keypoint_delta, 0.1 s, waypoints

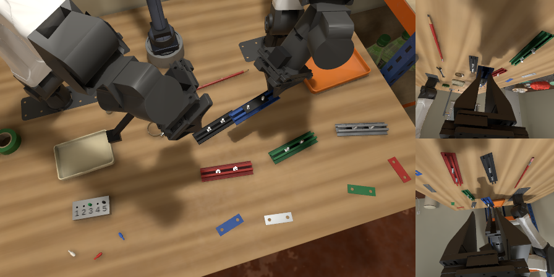R -42 485 238, 64 72 27, -42 4 91, 44. L 136 542 334, -43 86 -28, 54 -1 -84, 15. Camera 639, -2 93 38, 100 2 0

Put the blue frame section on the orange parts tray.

R497502501497503505494502504 L503499515520500489521500465
